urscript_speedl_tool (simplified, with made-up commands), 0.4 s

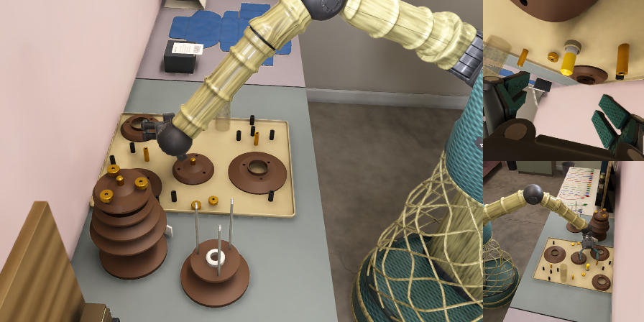R -180 857 1046, -22 50 84, -97 0 -25, 112. Base. Camera 1765, 3 69 73, 100 -5 0

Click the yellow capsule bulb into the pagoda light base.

speedl(in_tool([0.024, -0.014, 0.045, -0.01, -0.02, -0.01]), a=5)
rq_move(117)
set_base([0.000, 0.000, 0.000])
